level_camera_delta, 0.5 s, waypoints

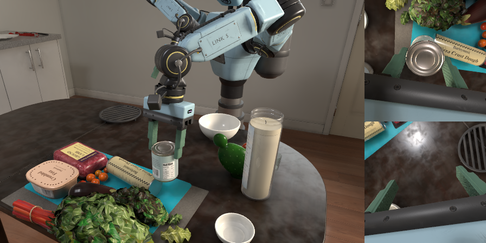R -69 279 956, -44 83 -33, -61 0 80, 110. L -41 337 559, -9 99 -14, -85 -1 53, 64. Camera 483, 0 43 90, 100 0 0

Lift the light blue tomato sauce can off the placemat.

R574568402463477539500 L502478694501504499490
